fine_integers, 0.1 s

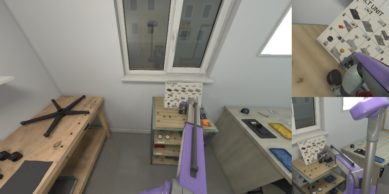R 709 -405 56, 0 0 -100, 99 -10 0, 56, tips 15 12 122, 23 84 123, 6 83 123, -8 31 78, -18 32 70. Base. Camera 41 150 798, 79 -18 -59, -23 -97 0
70880,-40512,5566,23307,21024,10,5607,1480,1207,12210,2342,8356,12305,576,8270,12289,-823,3104,7810,-1823,3227,7013,0,0,0

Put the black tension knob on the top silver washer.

70859,-40523,4063,23308,21029,7,5588,1487,1261,12222,2337,8353,12306,572,8229,12288,-828,3063,7718,-1795,3247,7051,2,6,0
